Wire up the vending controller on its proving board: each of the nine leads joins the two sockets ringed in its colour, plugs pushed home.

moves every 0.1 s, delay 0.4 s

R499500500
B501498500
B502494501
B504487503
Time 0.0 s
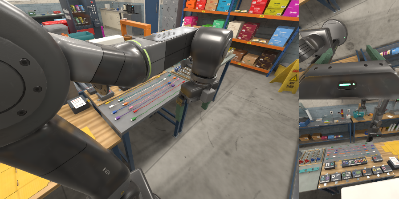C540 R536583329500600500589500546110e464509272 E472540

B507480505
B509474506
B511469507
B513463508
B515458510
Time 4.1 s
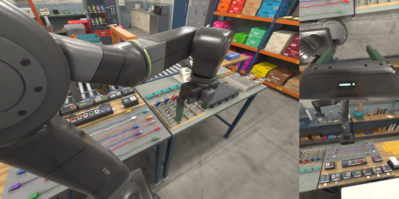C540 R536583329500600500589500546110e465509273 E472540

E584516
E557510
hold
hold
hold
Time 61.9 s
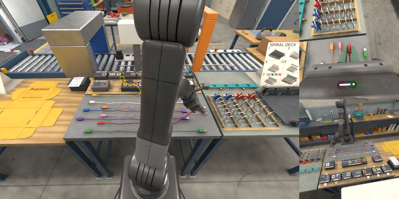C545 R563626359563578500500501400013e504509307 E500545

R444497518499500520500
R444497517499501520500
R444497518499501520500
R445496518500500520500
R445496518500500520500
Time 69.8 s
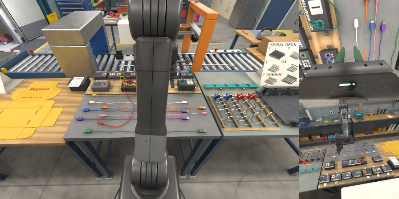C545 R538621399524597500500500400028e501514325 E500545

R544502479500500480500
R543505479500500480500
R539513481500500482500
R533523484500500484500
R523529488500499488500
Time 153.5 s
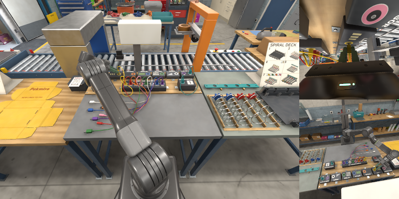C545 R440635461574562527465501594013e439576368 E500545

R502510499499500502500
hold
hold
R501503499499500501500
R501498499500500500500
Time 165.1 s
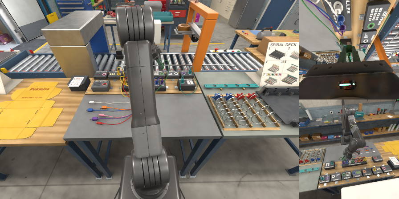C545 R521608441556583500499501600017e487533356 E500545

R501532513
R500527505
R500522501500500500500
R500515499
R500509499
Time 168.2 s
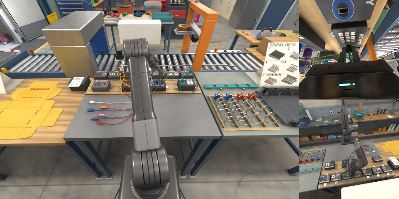C545 R523636462565576501499500600017e485557377 E500545

R500497499501500500511
hold
hold
R500497499
hold
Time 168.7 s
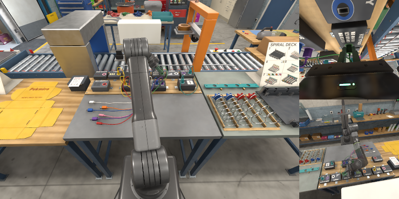C545 R523636461564577501499500600017e485557376 E500545

hold
R499497499
R498491498
R494480498
R489468498500500501500
R483461493500500504496
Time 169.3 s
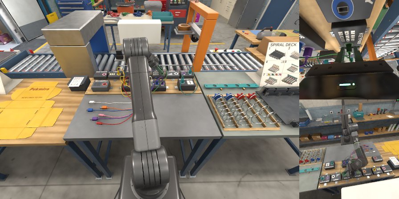C545 R523635461564576501499499600028e485556376 E500545

R477460485500501507500
R472465476501501509500
R469476468501501511500
R467487461500501514500
R466496457500501517500
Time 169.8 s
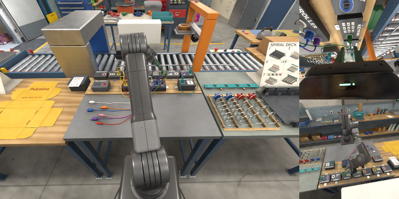C545 R515619458560580501500499600028e483548369 E500545

R467501456501502518500
R467502455501502519500
R466502455500501519500
R466502456500501519500
R466502456501502518500
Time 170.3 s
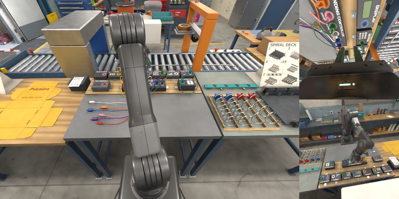C545 R497612438537593502502497600024e482529349 E500545

R467501455501502518500
R467501455500501519500
R466501456500501519500
R466500456501502519500
R466500456501501519500
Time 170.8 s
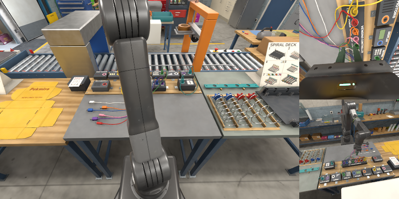C545 R478614414503600504506496600024e485516328 E500545

R467500456501501519500
R467499456501501519500
R467499456501501519500
R467499456500501518500
R467500457500501518500
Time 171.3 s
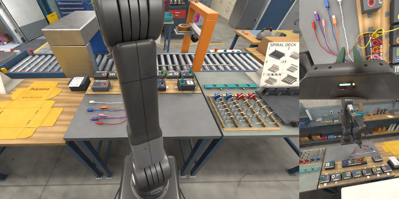C545 R459614390468595506510497599024e490510308 E500545

R467501457501501518500
R469508459501501516500
R472519463500501514500
R478530471500500512500
R486538482501500509500
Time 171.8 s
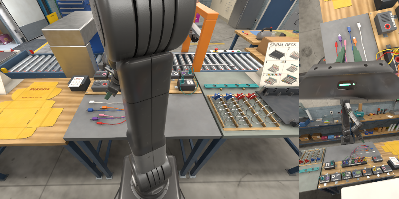C545 R440614366439578510513498599024e496507292 E500545

R493538491500500505500
R498534497500500503500
R500525499
R501516500
R501508500
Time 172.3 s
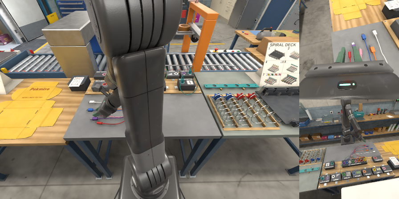C545 R429630353425565511515500599024e490509304 E500545

R500503500
hold
hold
hold
hold
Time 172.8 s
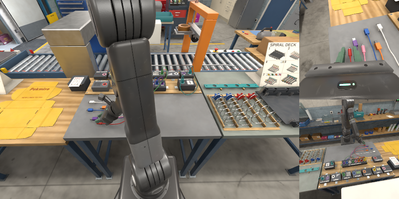C545 R429638353424564511515500599024e485512315 E500545

hold
R501500500
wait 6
R500505500500499500500
R500511500
R500516500
R500518500
R500514500
R500509499
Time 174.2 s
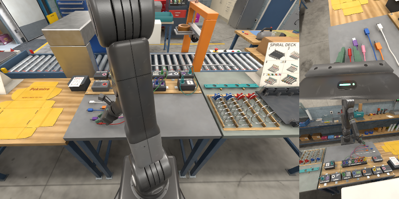C545 R429640353424564511514500599024e484513319 E500545

R501504499
hold
hold
R500499499500500500476
hold
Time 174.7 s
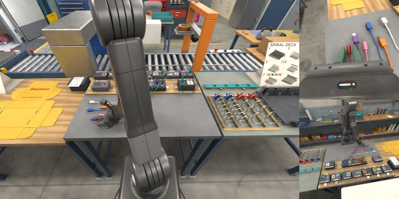C545 R429647353424564511514500599024e481517329 E500545

hold
R501500500
hold
hold
hold
hold
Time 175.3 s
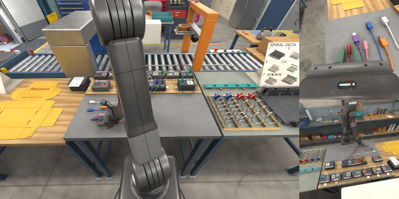C545 R429647353424564511514500599024e481517329 E500545

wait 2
R500494501
R499487502500500499500
R499479504500499496500
R498474506501498493500
R498473508502497489500
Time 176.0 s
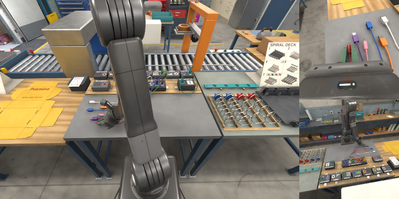C545 R429647353424564511514500599013e482517327 E500545

R498474511502496485500
R497476515502496483500
R496478518502496482500
R495480521503496482500
R495482523503497482500
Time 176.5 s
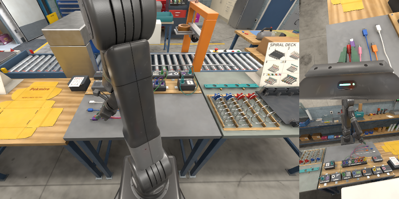C545 R428634357435576508508497600013e486510306 E500545

R495486525503497482500
R494489526502496482500
R494490527502496482500
R494492528503496483500
R495493528503496483500
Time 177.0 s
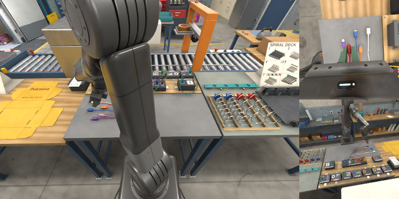C545 R425623369464593508498491600013e483509303 E500545

R496493528502495482500
R497494529502495482500
R497495530502496483500
R498495530503496483500
R499496530503496483500
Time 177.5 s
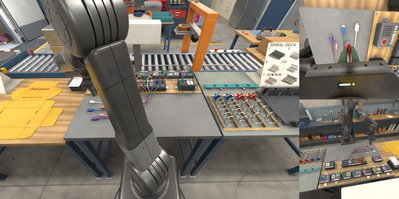C545 R422618384497599510487490599013e470514313 E500545

R500496530502496482500
R500497531502495482500
R501498531503495483500
R501499531503496483500
R501502530503496483500
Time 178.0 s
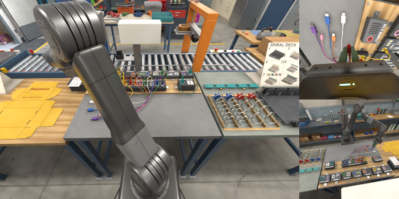C545 R421616401529595514476493597013e455524326 E500545

R501507529502496485500
R500513525502497489500
R500518521501498493500
R501520513
R501519507
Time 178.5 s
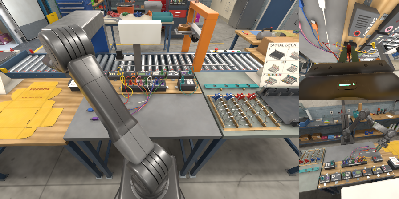C545 R421617419556580520467499594013e442539339 E500545

R501513502
R500508500
R500504499
hold
hold
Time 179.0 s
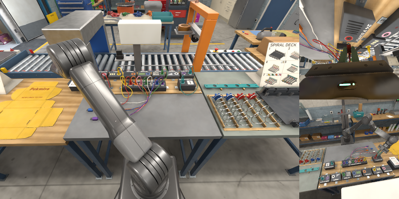C545 R421627426560577522465500594013e437548345 E500545

hold
hold
hold
R502498498
hold
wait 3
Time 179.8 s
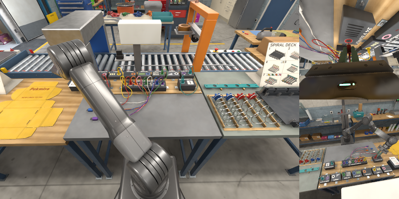C545 R421628425560577522465500594013e437548345 E500545

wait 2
R501499499501500499500
R501500499502500497500
R501501499502500495500
R501501499503500494500
R501500500503500495500
R502500499501500496500
R502501499
